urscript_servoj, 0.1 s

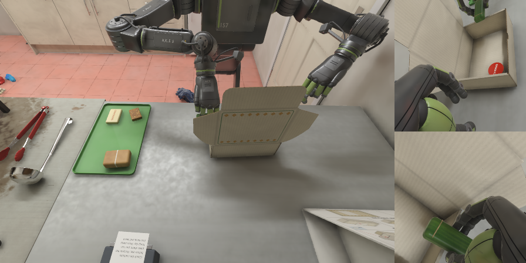R joints 81 40 -83 113 51 -80 69, 503 -110 122, -1 0 -100, 99 10 -1, 30, tips 15 24 124, 24 69 125, 7 69 125, -10 43 56, -22 42 51. L joints 63 62 -50 113 90 -71 -11, 454 216 174, 3 -1 -100, -57 82 -2, 36, tips 15 -21 125, 24 -72 125, 6 -72 125, -10 -40 66, -21 -39 59. Torso joints 378. Base. Camera 952 -154 588, -63 0 -77, -1 100 1
servoj([1.4171, 0.7027, -1.4437, 1.9771, 0.8824, -1.3888, 1.1976]) # right
rq_move(175) # right
set_thumb([0.015, 0.024, 0.124]) # right
set_index([0.024, 0.069, 0.125]) # right
set_middle([0.007, 0.069, 0.125]) # right
set_ring([-0.010, 0.043, 0.056]) # right
set_little([-0.022, 0.042, 0.051]) # right
servoj([1.0960, 1.0893, -0.8676, 1.9672, 1.5729, -1.2397, -0.1910]) # left
rq_move(160) # left
set_thumb([0.015, -0.021, 0.125]) # left
set_index([0.024, -0.072, 0.125]) # left
set_middle([0.006, -0.072, 0.125]) # left
set_ring([-0.010, -0.040, 0.066]) # left
set_little([-0.021, -0.039, 0.059]) # left
set_torso([0.378])
set_base([0.000, 0.000, 0.0000])

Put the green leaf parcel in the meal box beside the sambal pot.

servoj([1.4150, 0.5850, -1.4823, 1.9387, 0.7976, -1.3694, 1.2555]) # right
rq_move(214) # right
set_thumb([0.015, 0.033, 0.123]) # right
set_index([0.023, 0.065, 0.125]) # right
set_middle([0.006, 0.064, 0.124]) # right
servoj([1.0935, 1.0905, -0.8678, 1.9679, 1.5728, -1.2373, -0.1919]) # left
rq_move(161) # left
set_thumb([0.015, -0.022, 0.125]) # left
set_base([0.000, 0.000, 0.0001])
